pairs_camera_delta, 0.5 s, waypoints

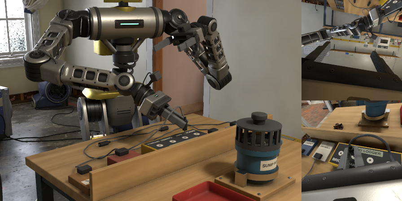R 92 64 1131, 81 55 -22, -39 22 -89, 13. L 60 -177 1304, -69 47 -55, 65 9 -75, 110. Base. Camera 418, 0 -97 -24

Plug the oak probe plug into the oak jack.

R: position x=+1 y=+3 z=+0 rotation rx=+0.1 ry=+0.1 rz=+0.0 grip=-13 | L: position x=+0 y=+0 z=+0 | base forward=+0 left=+0 turn_left=+0.0
